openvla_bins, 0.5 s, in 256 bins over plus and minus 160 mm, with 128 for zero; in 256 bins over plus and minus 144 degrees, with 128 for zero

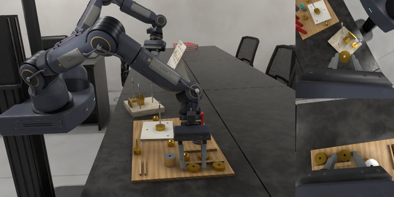R 141 204 825, 4 99 -14, -100 4 4, 54. L 19 -185 1402, -19 98 -7, -85 -13 52, 37. Base. Camera 483, -6 -95 -31

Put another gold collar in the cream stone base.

128 128 128 128 128 128 97 128 128 128 128 128 128 70 128 128 128
